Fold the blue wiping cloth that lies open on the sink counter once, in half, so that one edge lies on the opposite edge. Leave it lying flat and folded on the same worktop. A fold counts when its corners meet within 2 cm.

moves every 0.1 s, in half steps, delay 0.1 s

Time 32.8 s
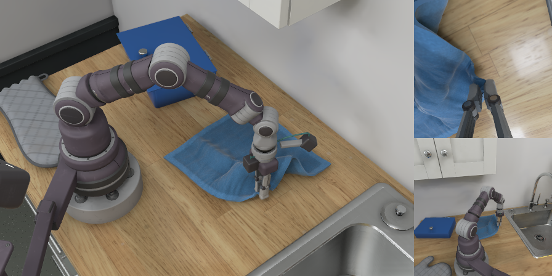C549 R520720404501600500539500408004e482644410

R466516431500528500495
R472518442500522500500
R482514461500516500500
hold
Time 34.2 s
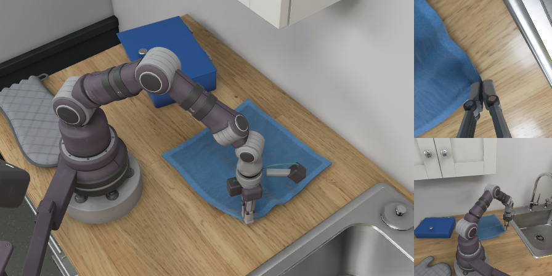C549 R513716393501600500533500406001e477638407

R459408541500452500500
R448418553501452501500
R440428562500452503500
R435442570500450503500
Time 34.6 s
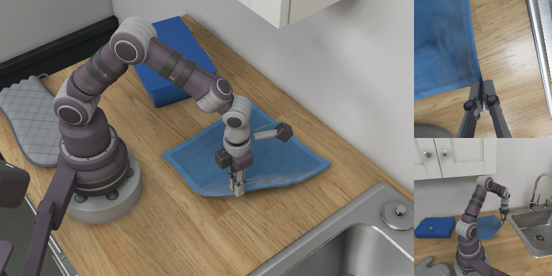C549 R507701400501600500557500418001e466628413

R429456576501450501500
R424472579501450501500
R422488581500450500500
R425506578499452501500
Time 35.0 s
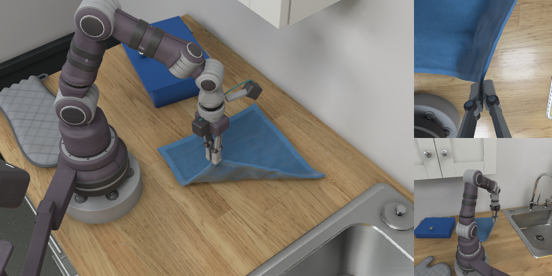C549 R496694412501600500577500436001e453622417

R432516570499456501500
R451516547500470503500
hold
hold
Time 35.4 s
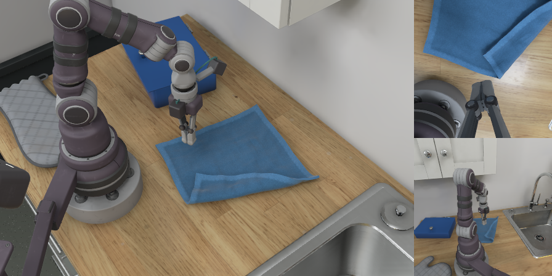C549 R486696422500600500589500454000e447620418

R496502504
hold
hold
R500500500
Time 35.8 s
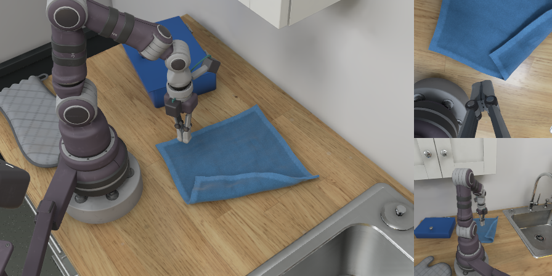C549 R485696423500600500590500456000e447620418

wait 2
R532502497503508497535
R565504498505514494500
R596510496508522491500
R613512496511526488500
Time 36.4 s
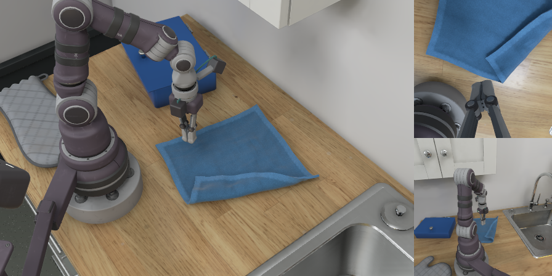C549 R491697423501600502588500452003e453622419

R622518495512530487500
R626520497514532485500
R626526497514534485500
R626530497515536484500
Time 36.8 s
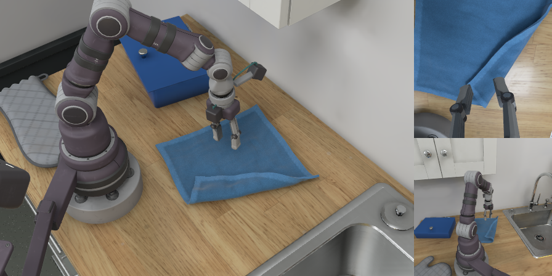C549 R510699422508599507578498438035e467628418

R622536495515538484500
R616540496516538482500
R609544497516538482500
R600548498516538482500
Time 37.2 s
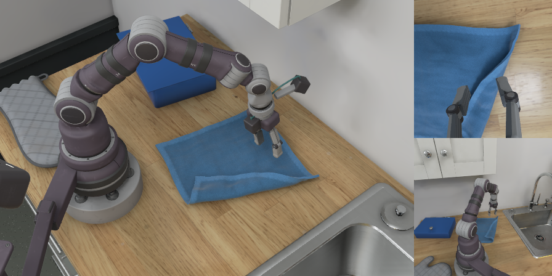C549 R529705422518597513564498423035e479640415

R588548497515536484500
R573546497512532484500
R549532497508524488500
hold
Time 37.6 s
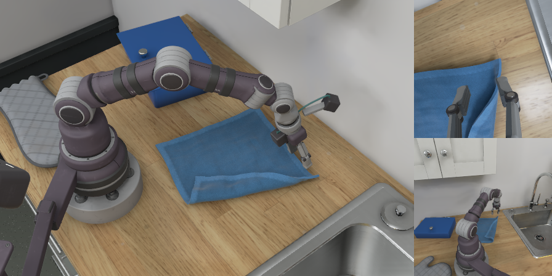C549 R543713421529594516548500412035e485651413

R511506500
hold
hold
hold
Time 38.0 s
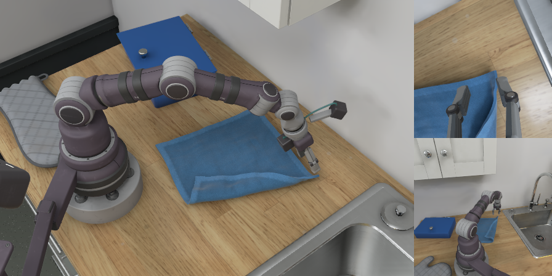C549 R545714421532594515545500410035e486653413

R501518487500508500500
R503534473500516500500
R504548466500522503500
R504552469500526503500
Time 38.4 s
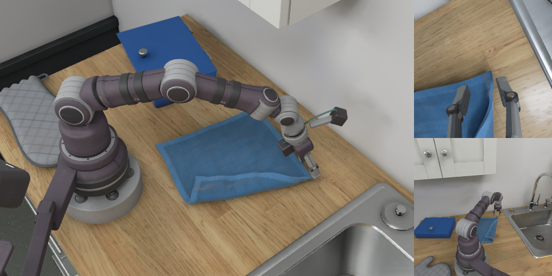C549 R546718418532594513539500408035e486655412

R503550476499526501500
R501542484500522500500
R500528492500516500500
R499514499500508500491
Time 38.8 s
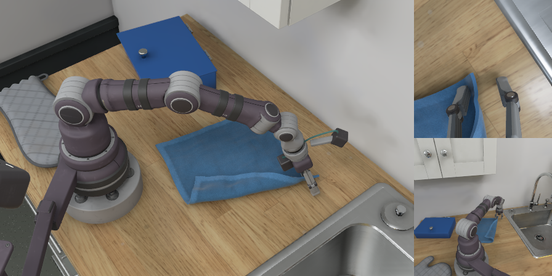C549 R546726415533594509526500404035e487660412

R499504504
R497502509500500500482
R498500511
R498500511500500500479
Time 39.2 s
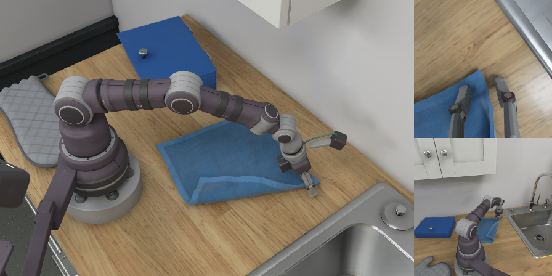C549 R546726416533594509525500403022e487660413

R498500511
R498500511
R497500509
hold
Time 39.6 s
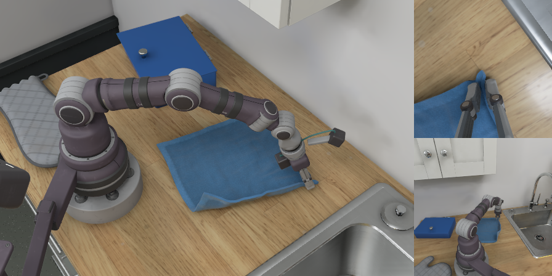C549 R545726418533594509525500403008e487659414

hold
R499502501500500500495
hold
R500502503
hold
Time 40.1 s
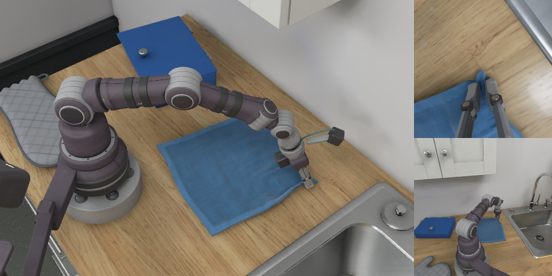C549 R545726418533594509525500403004e487659414

hold
R500500500
hold
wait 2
R494480500499500501500
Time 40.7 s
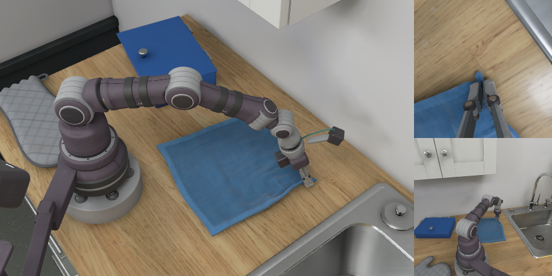C549 R545726418533594509525500403003e487659414

R489456500499498504500
R480432504499496504500
R474418511499494507500
R467412521499494507500
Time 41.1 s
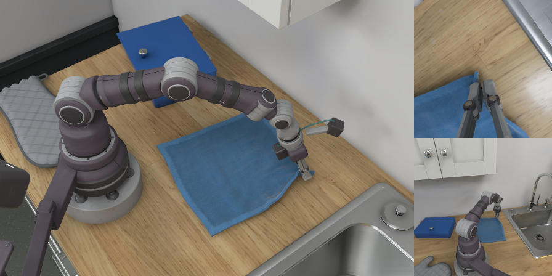C549 R543717419531595509527500404003e485651414

R462414533499492507500
R458420545499492507500
R455426554499492507500
R454436564499494507500
